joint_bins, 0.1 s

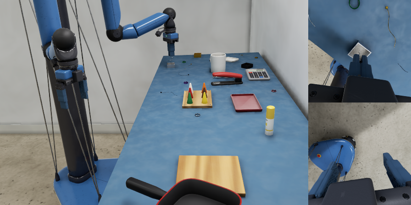R joints 35 -6 120 0 -114 -35, 331 -390 968, 0 0 -100, 0 -100 0, 94. L joints 48 -5 113 0 -108 9, 293 455 937, 1 0 -100, 85 -53 0, 4. Torso joints 799. Base. Camera 1145 -1164 1370, -49 79 -37, 86 50 -7

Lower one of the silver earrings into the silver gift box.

128 128 128 128 128 128 255 128 128 123 128 133 128 1 128 128 128 128
